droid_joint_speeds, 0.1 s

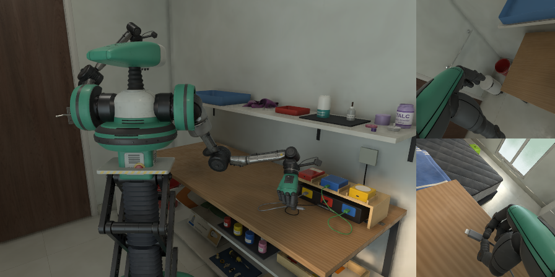R joints 21 20 106 93 -63 -98 91, -130 -637 84, -8 -14 -99, -87 49 0, 0, tips 18 37 106, 20 52 108, 7 45 65, -10 42 58, -22 41 52. L joints 114 20 -54 79 68 -115 49, 484 77 625, 0 0 -100, -100 0 0, 96, tips 15 12 123, 21 -106 124, 4 -106 125, -13 -107 122, -28 -104 102. Torso joints 326. Base. Camera -1097 -320 636, 97 2 -26, 2 -100 -1

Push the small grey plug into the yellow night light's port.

[-0.23, 0.16, -0.07, -0.05, 0.37, 0.34, -0.80, 1.00, 0.005, 0.011, -0.005, 0.000, 0.000, 0.000, 0.000, 0.000, 0.000, 0.000, 0.000, 0.000, 0.000, 0.000, 0.000, 0.00, 0.00, 0.00, 0.00, 0.00, 0.00, 0.00, 0.00, 0.000, 0.000, 0.000, 0.000, 0.000, 0.000, 0.000, 0.000, 0.000, 0.000, 0.000, 0.000, 0.000, 0.000, 0.000, 0.000, 0.000, 0.000, 0.00]
